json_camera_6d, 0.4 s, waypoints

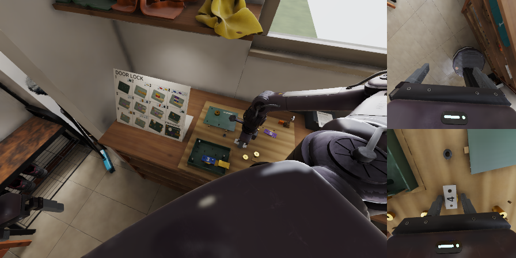R 253 69 762, 0 56 83, 46 -73 50, 46. L -409 234 365, 0 57 82, 86 -42 28, 110. Base. Head -30 56. Camera 698, 0 -56 -83
{"right": {"position": [0.253, 0.069, 0.762], "rotation": [-0.889, -0.379, 0.255, 0.457, -0.735, 0.501], "gripper": 0.046}, "left": {"position": [-0.409, 0.234, 0.365], "rotation": [-0.503, -0.713, 0.489, 0.864, -0.415, 0.284], "gripper": 0.110}, "base": [0.000, 0.000, 0.000], "head": [-0.527, 0.969]}

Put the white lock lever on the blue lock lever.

{"right": {"position": [0.253, 0.069, 0.762], "rotation": [-0.890, -0.380, 0.253, 0.457, -0.736, 0.500], "gripper": 0.021}, "left": {"position": [-0.409, 0.234, 0.365], "rotation": [-0.503, -0.712, 0.489, 0.864, -0.416, 0.283], "gripper": 0.110}, "base": [0.000, 0.000, 0.000], "head": [-0.525, 0.969]}
